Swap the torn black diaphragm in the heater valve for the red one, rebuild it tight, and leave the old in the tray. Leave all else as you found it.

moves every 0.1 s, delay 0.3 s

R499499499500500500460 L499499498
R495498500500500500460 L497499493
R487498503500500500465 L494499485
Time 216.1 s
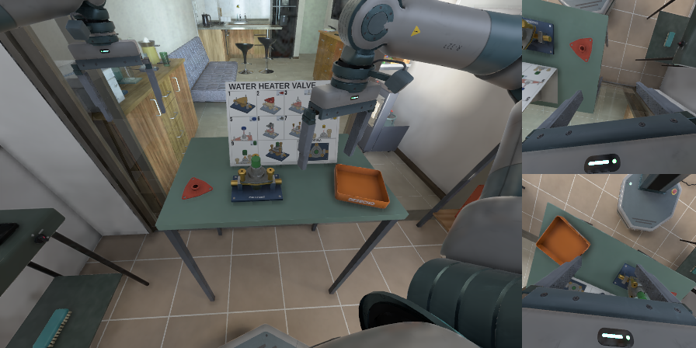C543 R543576339500600500407500462128e626524327 L413564376500600500407500462128e400511293

R473497508 L488499472
R458496513 L481499458
R446495518 L475499446
R439495521e443478529 L472499439e446490449
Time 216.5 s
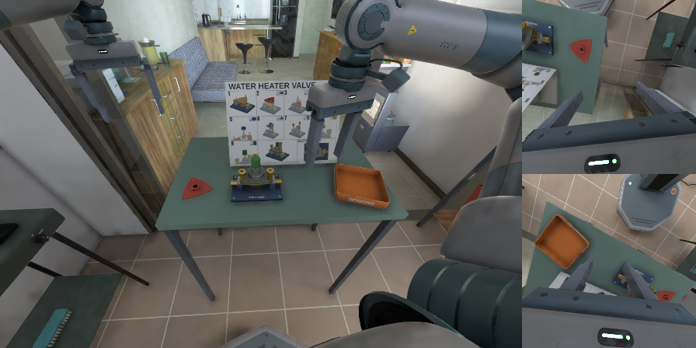C543 R540576340500600500407500462075e623522329 L411564373500600500407500462128e395510290

R435495522 L471499435e448492446
R435496523 L472499433e451494444
R437497522 L472499432e454498443
R440499521 L471499431e457501442
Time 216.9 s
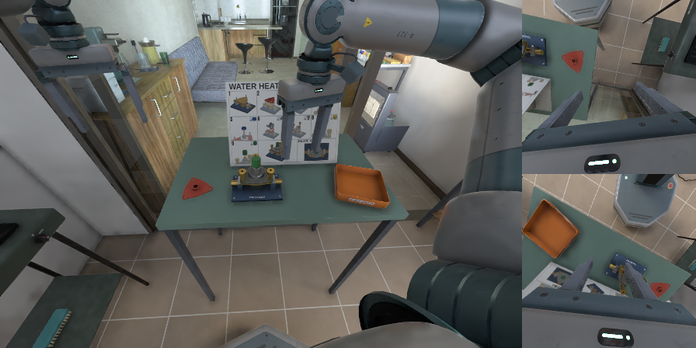C543 R523574346501600499407500462075e607516338 L404564356500600501407500462128e379507275

R449501517 L471500432e461504442
R460502513 L471499432e464506442
R475504508 L472499434e467509443
R487506504 L474499437e471510445
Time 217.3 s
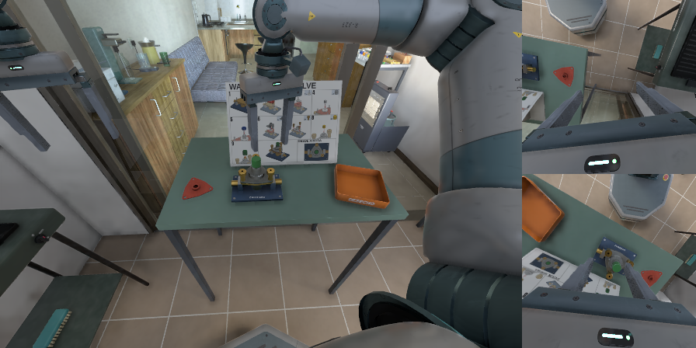C543 R505574353501600499407500462075e589512344 L395564336500600501407500462128e365506256

R495507502 L478499446
R499506500 L483499458
L489499473
L495499485
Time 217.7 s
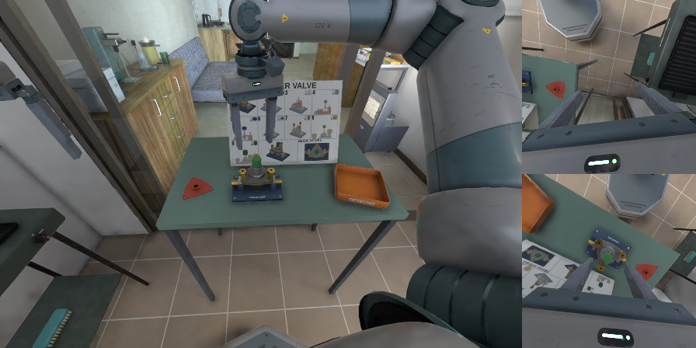C543 R498576356500600500407500462075e583512346 L387564317500600501407500462128e355508238

hold
hold
L501499498
hold
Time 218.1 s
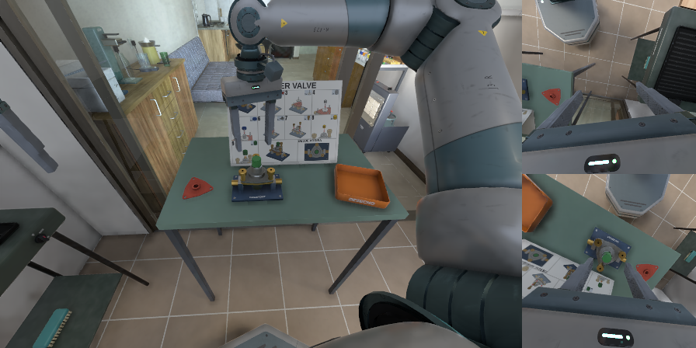C543 R498577356500600500407500462075e583512347 L384564310500600500407500462128e352510232

hold
hold
hold
R501499499 L502498499
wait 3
R502500499500500500466
R504506499
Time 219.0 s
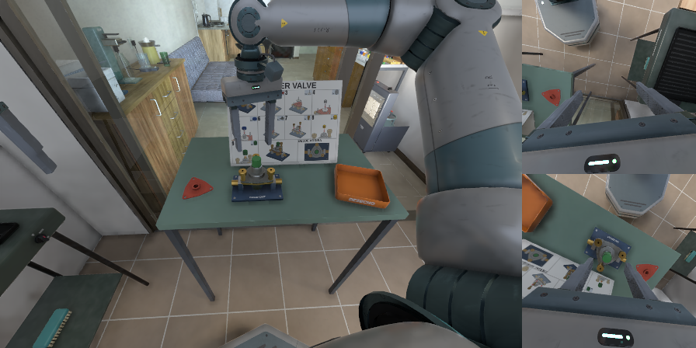C543 R498577356500600500407500462075e583512347 L384564310500600500407500462128e352510232

R506514500501500500500
R506525500
R505532500
R503531500
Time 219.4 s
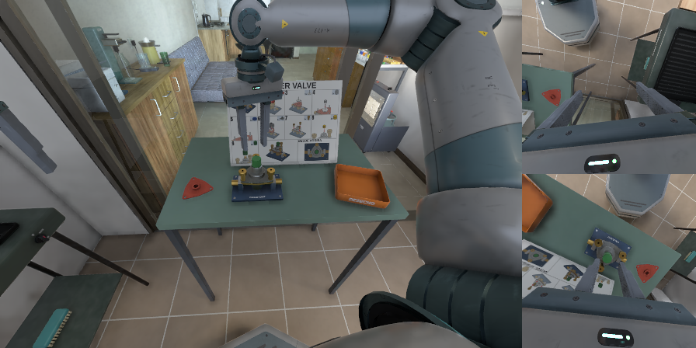C543 R499578356500600500407500462041e583513347 L384564310500600500407500462128e352510232

R501527500
R501519499
R500514499e499506503
R501509499e499504502
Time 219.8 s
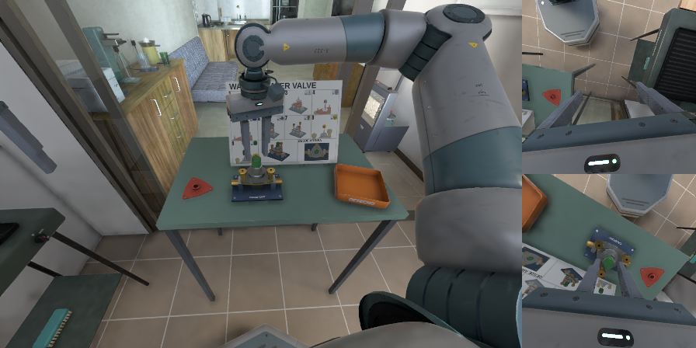C543 R500588356500600500407500462041e584518349 L384564310500600500407500462128e352510232

Re499501501
hold
hold
hold
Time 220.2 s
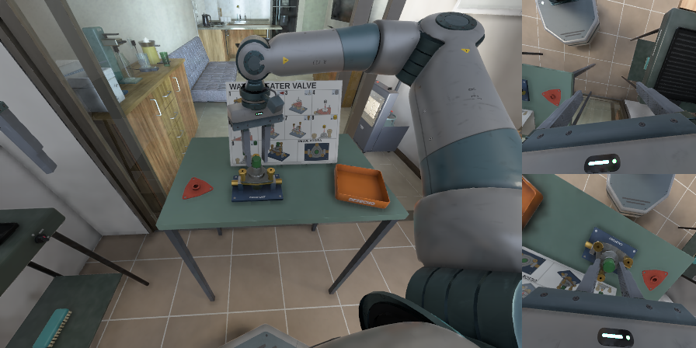C543 R500592356500600500407500462041e584520349 L384564310500600500407500462128e352510232

R500499499500500500460
hold
hold
hold
hold
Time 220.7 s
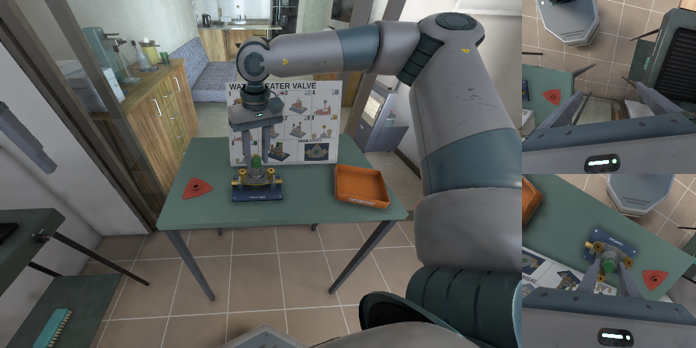C543 R500592356500600500407500462027e584520349 L384564310500600500407500462128e352510232

hold
R501493499
R500486499
R499478500500502501500
R495477502500505500500
R484486508500510500500
R472498514500513500500
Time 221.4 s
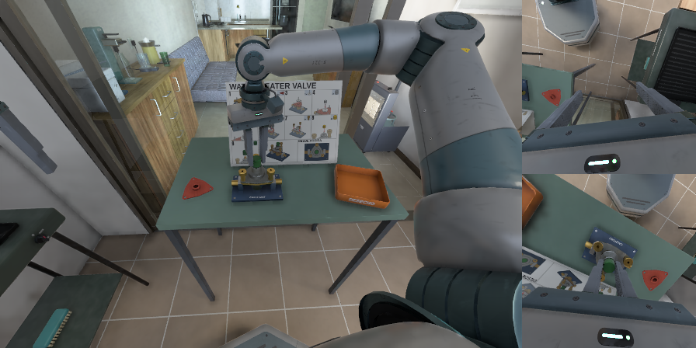C543 R499590356500600500407500462027e584518349 L384564310500600500407500462128e352510232

R459511520500516500500e456500509
R450520525500517500500
R445525527500518501500
R444528528501518501500
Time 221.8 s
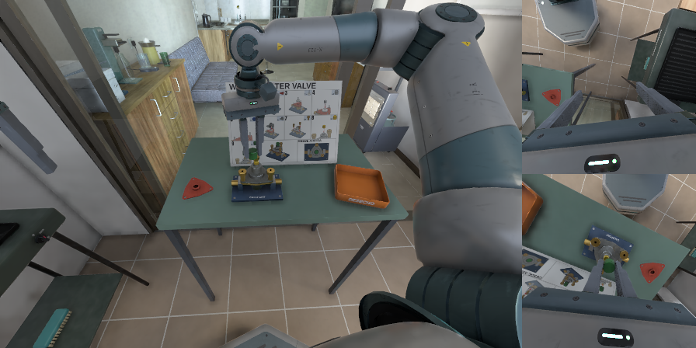C543 R494586359500600500404500472027e577517350 L384564310500600500407500462128e352510232

R444531528501517501500
R444533528501517501500
R445535528501517501500
R446536527501518501500e437525501 L501499499
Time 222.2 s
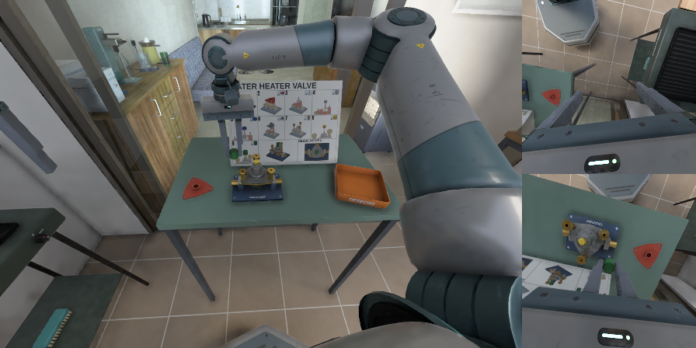C543 R477594367500600499400500491027e559520353 L384564310500600500407500462128e353510232

R450536525501518501500
R455534523501518501500
R465530518502518501500
R476525513502518500500
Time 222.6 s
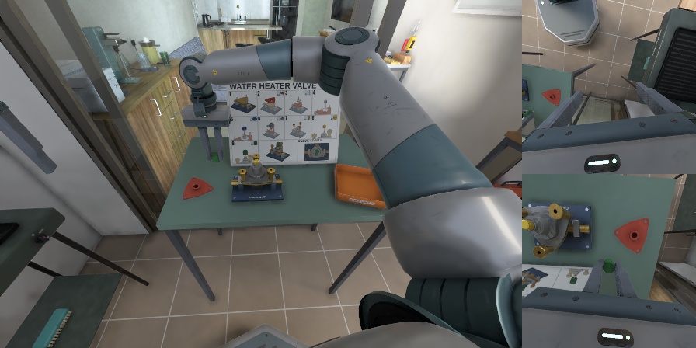C543 R460604376500600499400501509027e540527354 L384564310500600500407500462128e353510232

R487519507501517500500
R495514503501516501500
R499510501500511501500
R501506500
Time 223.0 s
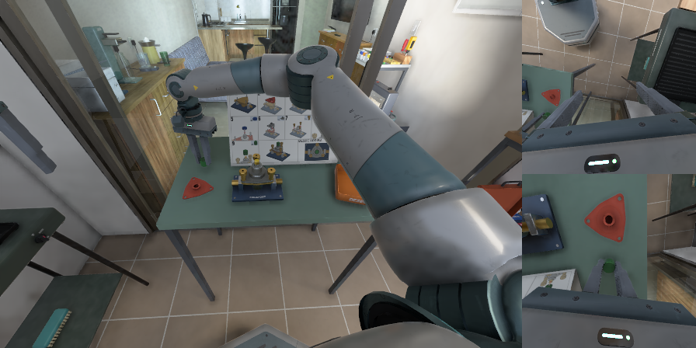C543 R449614382500600500404500528027e528534353 L384564309500600500407500462128e353510232

hold
R501501499500501500500
hold
hold
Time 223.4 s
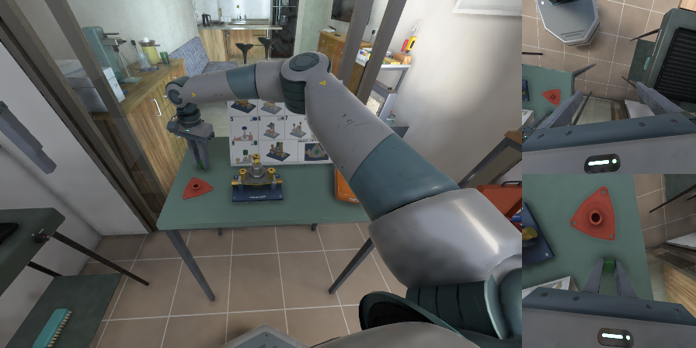C543 R448617382500600500408500539027e528535353 L384564309500600500407500462128e353510232

hold
R502499499500500500515
hold
hold
hold
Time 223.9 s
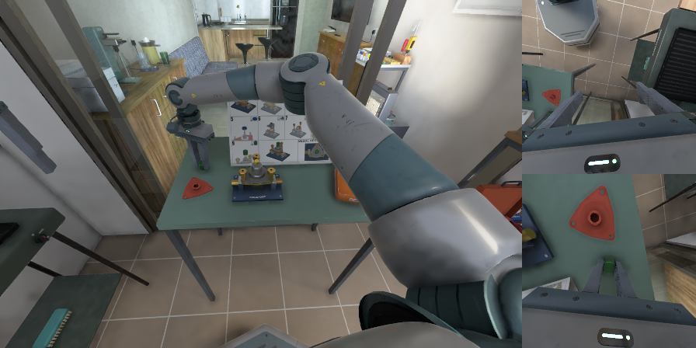C543 R448617382500600500408500540027e527535353 L384564309500600500407500462128e353510232

R501494500500501500500
R501485500500503500500
R504471498500509500500
R509458495500515500500
R520450490500521500486
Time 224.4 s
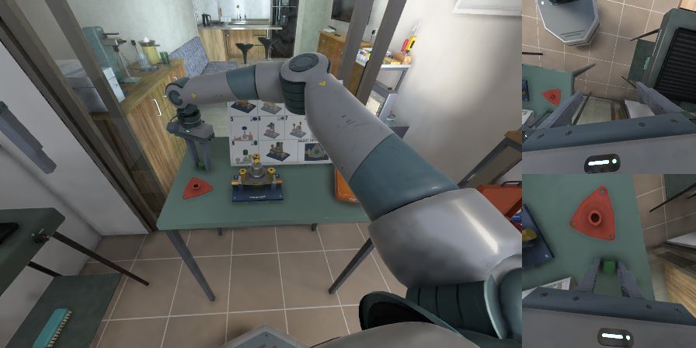C543 R448617382500600500408500540042e528535353 L384564309500600500407500462128e353510232

R534449483500524500500
R546454476500525500500e549460497
R556461472500526501500e558461496
R561468469500526500500
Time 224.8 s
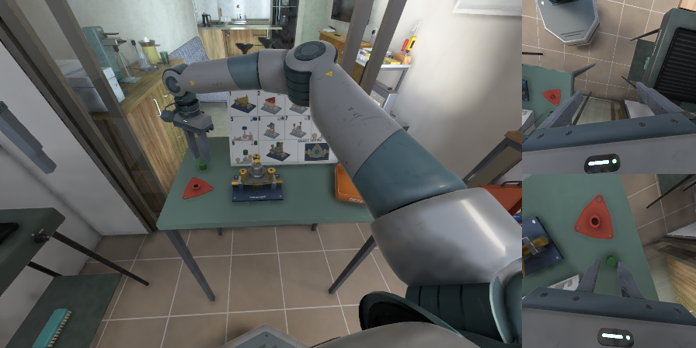C543 R451605381500600500416500554028e533526352 L384564309500600500407500462128e353510232

R564474467499526500500
R566478466499526500500
R567482466499526500500
R566487466499526500500e564482486
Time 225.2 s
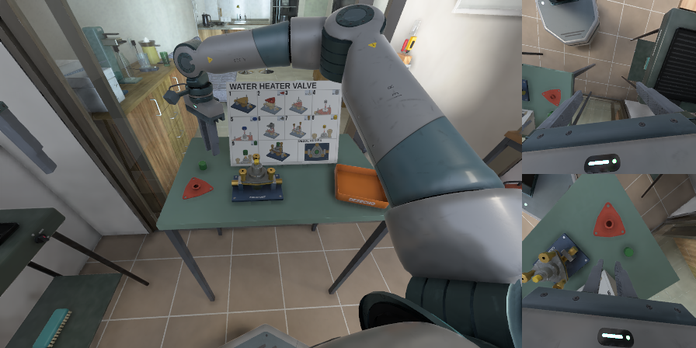C543 R467593373500600501434499575028e552513351 L384564309500600500407500462128e352510232

R563491468499526500500e559485484
R553497472499526500500
R539504480499526499500
R524510487499525499500
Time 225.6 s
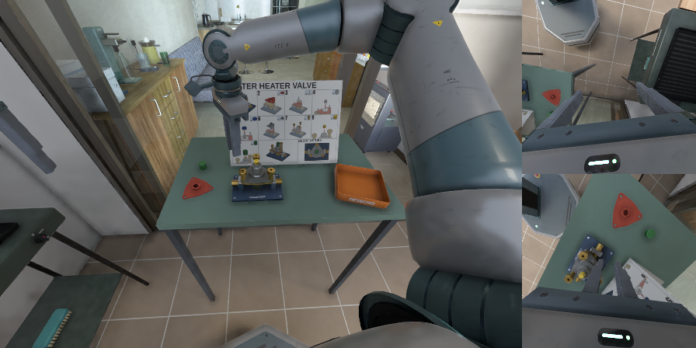C543 R487588363499600501457499590028e573507346 L384564310500600500407500462128e352510232

R512513494499525499500
R505512497499521500500
R502508498499514500500
hold
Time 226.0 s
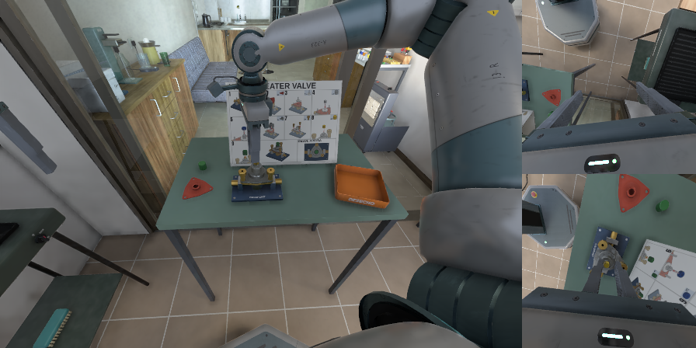C543 R499589357500600501484499599028e582506344 L384564310500600500407500462128e352510232

hold
hold
hold
R501499500500500500472
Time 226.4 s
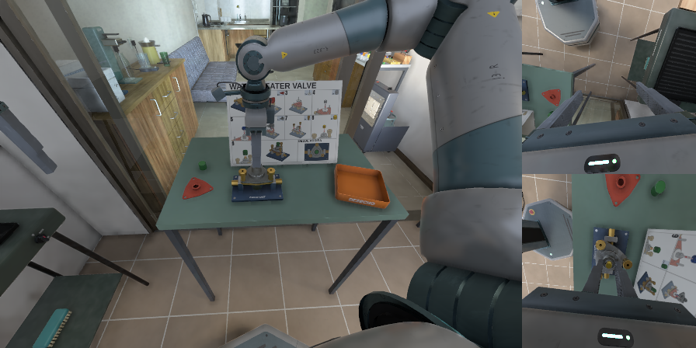C543 R500592356500600500499500600028e582506344 L384564310500600500407500462128e352510232

hold
hold
hold
hold
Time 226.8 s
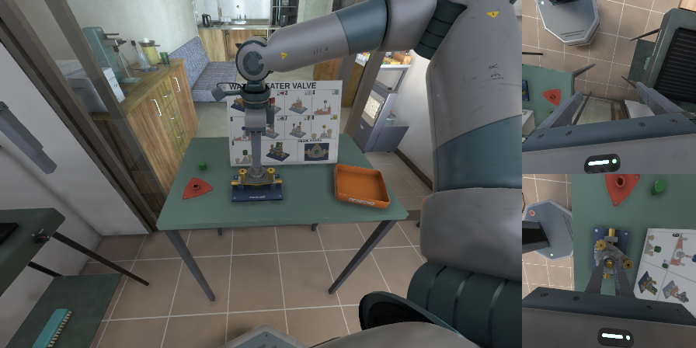C543 R500592356500600500499500600013e582506344 L384564310500600500407500462128e352510232

hold
R500494499
R499488498501501500500
R494486496501504500500
R485487492501509500500e484487497
R471495486500513500500e468487500
R457504481500516500500e454488502
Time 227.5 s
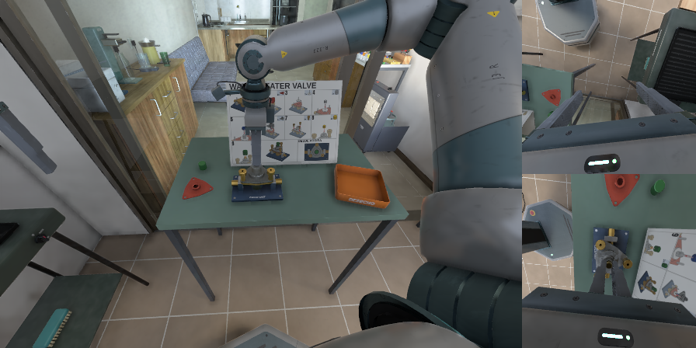C543 R500590356500600500500500600013e582505343 L384564310500600500407500462128e352510232

R447513477500518500500e442491504
R442520474500518501500e436495503
R440525473500519501500
R441528473500519501500
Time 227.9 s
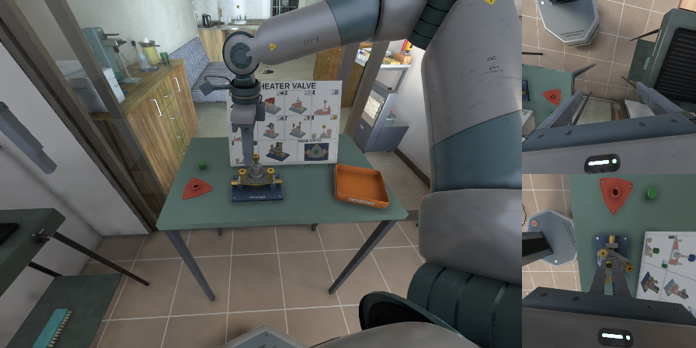C543 R490589352500600500513500599013e570501343 L384564310500600500407500462128e352510232

R443533474500519501500
R447538475500518501500
R454542479500518501500
R463544482500518501500e447517499
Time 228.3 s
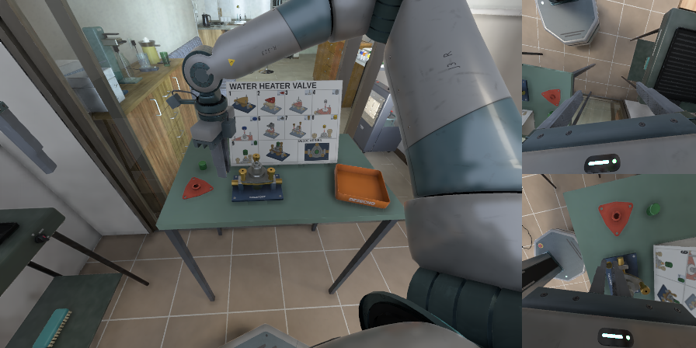C543 R472596344501600500533500594013e549500343 L384564310500600500407500462128e353510232

R475540488500519501500e460514498
R486534492501519501500e471511498
R494524496501519501500e482507499
R499516498500517501500e489504499
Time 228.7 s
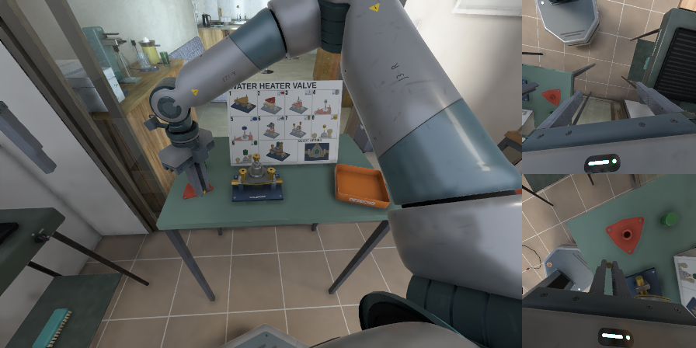C543 R458610338501600500551500586013e532505343 L384564310500600500407500462128e353510232

R501510499500512501500e493503500
R501506500500507500500e496504501
R501503499e497504501
hold
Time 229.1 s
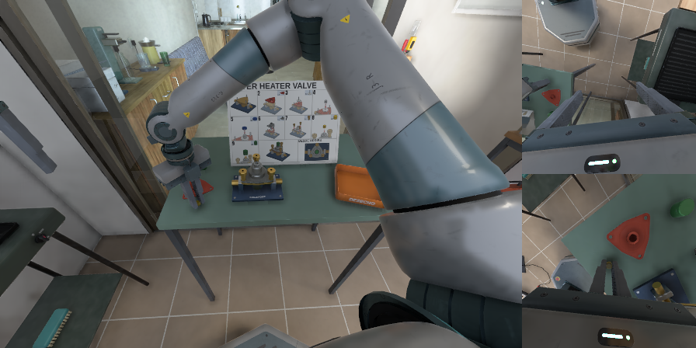C543 R455618337500600500567500574013e528506342 L384564310500600500407500462128e353510232

hold
hold
hold
R501500500500500500514
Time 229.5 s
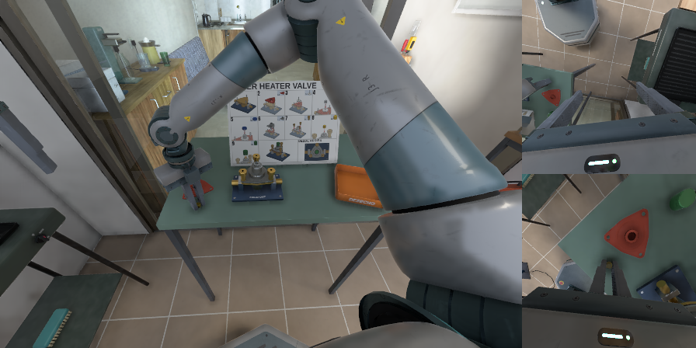C543 R455619337500600500570500571013e527506342 L384564310500600500407500462128e353510232

hold
R501499500
hold
R501497499500501500500
R501490499500508500500
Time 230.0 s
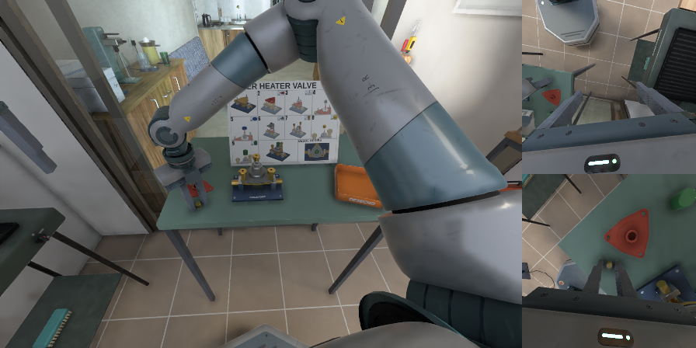C543 R455619337500600500570500571027e527506342 L384564310500600500407500462128e353510232

R502480500500518501505
R508465504500531501500
R516453510500541501500
R528448518500548500500
R538450525500551500500e542469489
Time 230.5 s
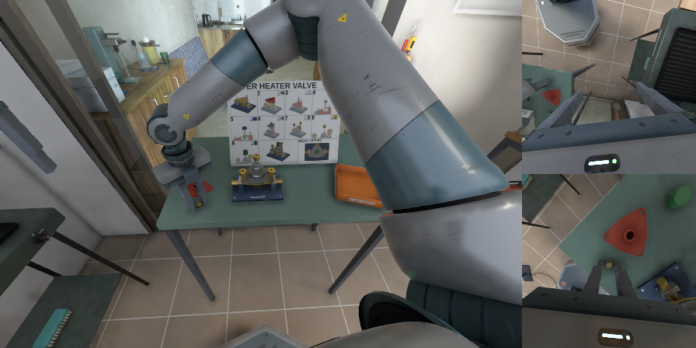C543 R455616337500600500577500564027e529503341 L384564310500600500407500462128e353510232

R547456531499552500500e552482498
R552462535499552500500e560495506
R556469538499552500500e563505510
R558474540500552500500e562510510
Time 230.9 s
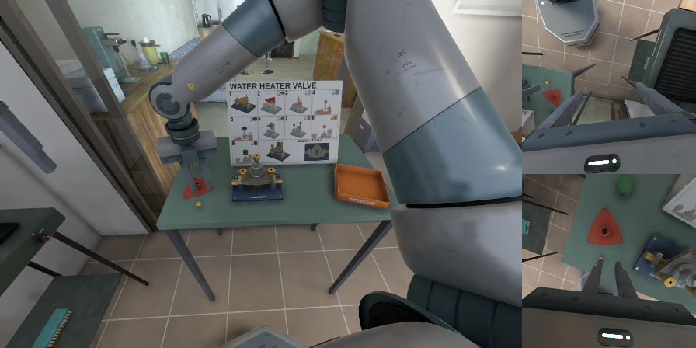C543 R463601343500600501598500518032e541492337 L384564310500600500407500462128e353510232

R559480540500553499500e561516510
R559486540500553499500e558519509
R555494537500553499500e551524510
R548503532500552499500e541521508
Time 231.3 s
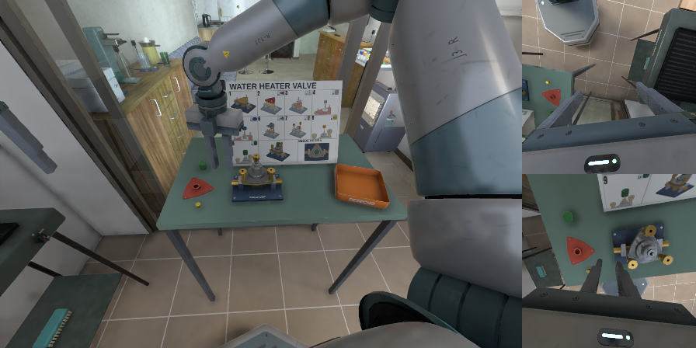C543 R479591354499600500593501463032e561494339 L384564310500600500407500462128e352510232

R534511523500552499500
R520517513500551499500
R509518505500545500500
R503515501501537500500
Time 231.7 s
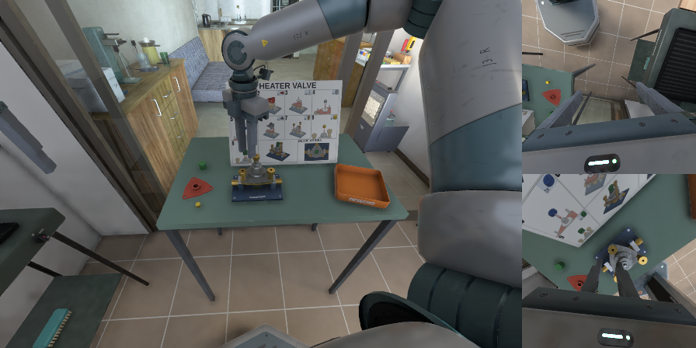C543 R496589366499600500558500419032e575500341 L384564310500600500407500462128e352510232

R501510499501524500500
R501506499
hold
hold
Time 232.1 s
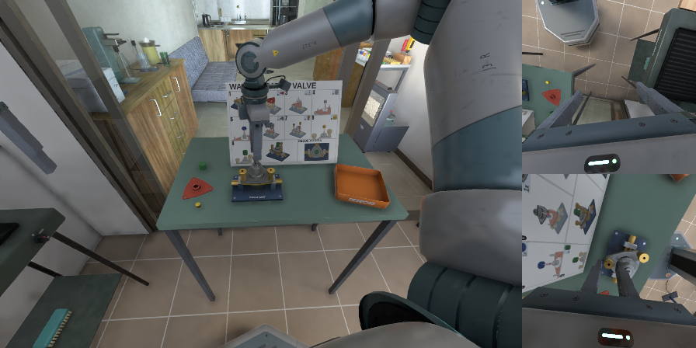C543 R499595368500600500515500401032e575499341 L384564310500600500407500462128e352510232

hold
hold
R501500499500500500468
hold
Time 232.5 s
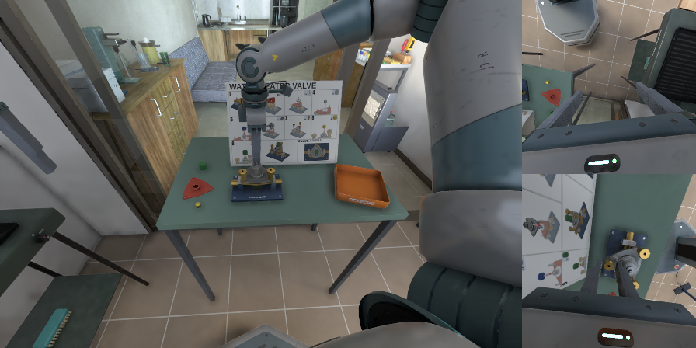C543 R499596368500600500508500400032e575499341 L384564310500600500407500462128e352510232

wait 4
R501499499500476500500
R501499499500452500500
R501499499500430500500
R501499499500422500500e508524512
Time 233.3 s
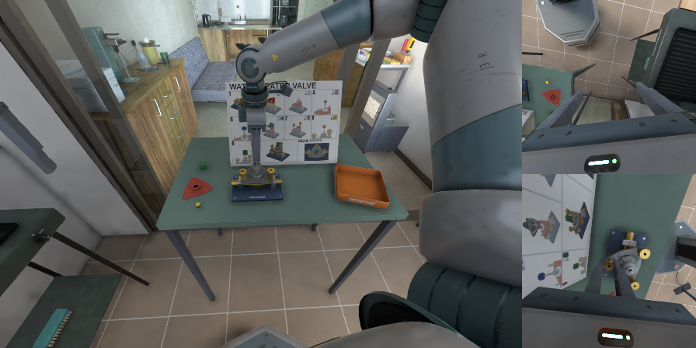C543 R499596368500600500508500400023e575500341 L384564310500600500407500462128e352510232

R501499499500420500500
R501500499500419500500
R501500499500419500500e505522510
R501500499500419500500
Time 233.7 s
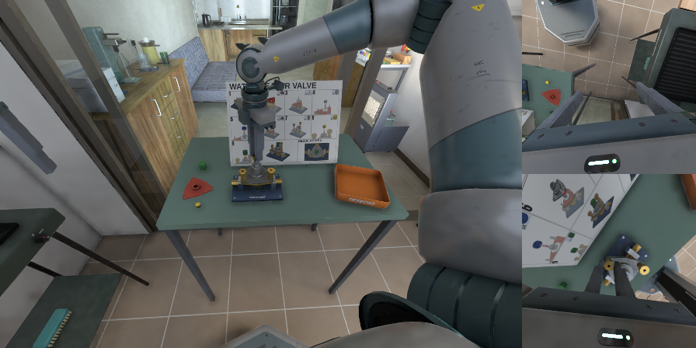C543 R499596368500600500570500428023e578506344 L384564310500600500407500462128e352510232

R501500499500419500500
R501500499500419500500
R501500499500419499500e501519508
R501500499500419499500
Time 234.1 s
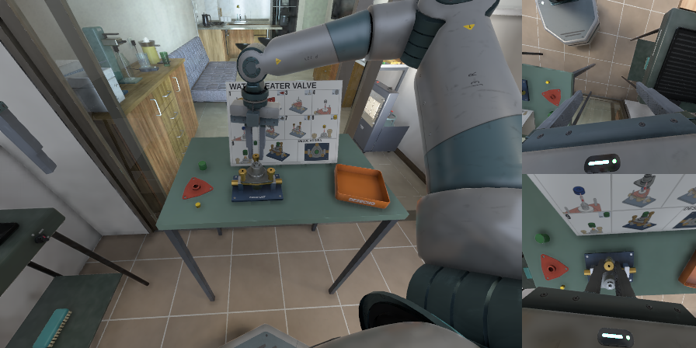C543 R499596368500600500600500507023e581513347 L384564310500600500407500462128e352510232

R501500499501419500500e500515506
R501500499501419500500
R501500499501419500500
R501500499501419500500
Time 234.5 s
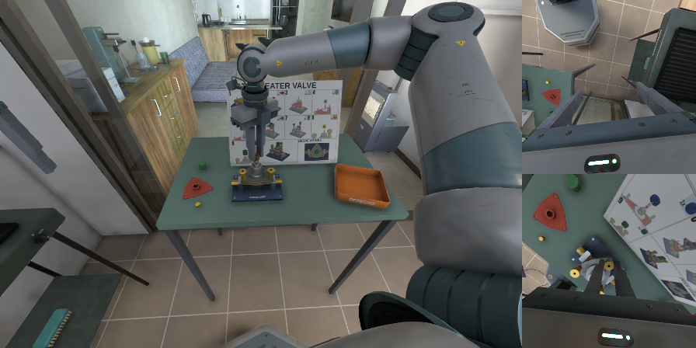C543 R499596368500600500559500580023e582518349 L384564310500600500407500462128e352510232

R501500499501418500500e500515505
R501500499501418500500
R501500499501419500500
R501500499501419500500e500513504
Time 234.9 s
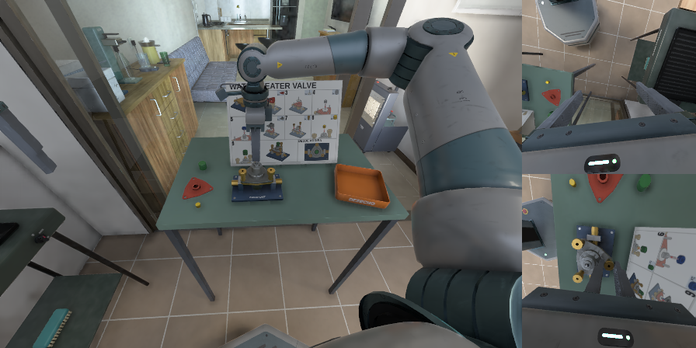C543 R499596368500600500477500597023e583523351 L384564310500600500407500462128e352510232

R501500499501419500500
R501500499501419500500
R501500499500419500500e500513504
R501500499500419500500
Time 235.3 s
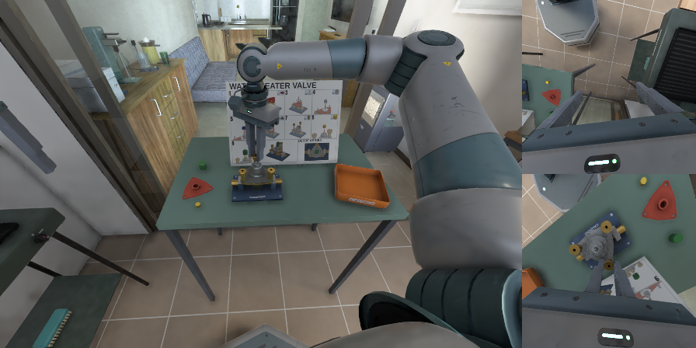C543 R499596368500600500411500545023e583527352 L384564310500600500407500462128e352510232

R501500499500419500500
R501500499500422500500e499511503
R501500499500443500500
R501500499500466500500
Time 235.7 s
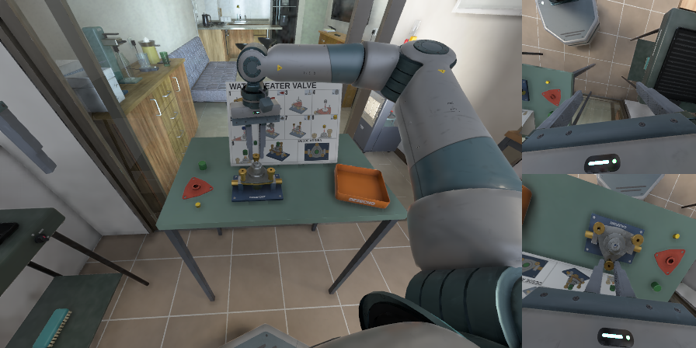C543 R499596368500600500408500461023e583531353 L384564310500600500407500462128e352510232

hold
hold
hold
hold
